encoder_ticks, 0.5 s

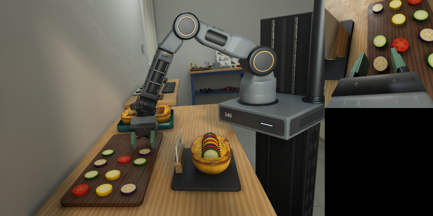R joints 33 54 99 77 58 32, 540 -128 907, 51 66 -55, 79 -62 -1, 58. Torso joints 578. Base. Camera 902 586 1253, -52 -81 -27, -82 56 -10
2426,2667,3172,2928,2712,2415,58,578,0,0,2048

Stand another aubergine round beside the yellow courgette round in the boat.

2427,2684,3167,2936,2712,2399,58,578,0,0,2048
